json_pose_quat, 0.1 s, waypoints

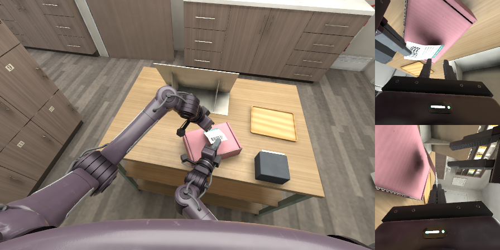R 485 -120 939, 87 -46 -17, 23 8 97, 0. L 553 -69 967, 29 -37 -88, 74 67 -4, 30. Base. Camera 128 1 1565, 58 2 -82, 3 -100 0
{"right": {"position": [0.485, -0.120, 0.939], "rotation": [0.579, 0.618, 0.451, 0.283], "gripper": 0.000}, "left": {"position": [0.553, -0.069, 0.967], "rotation": [0.212, 0.389, 0.889, -0.116], "gripper": 0.030}, "base": [0.000, 0.000, 0.000]}

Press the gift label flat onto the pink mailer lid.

{"right": {"rotation": [0.577, 0.617, 0.453, 0.285]}, "left": {"position": [0.567, -0.106, 0.966], "rotation": [0.209, 0.434, 0.870, -0.105]}}
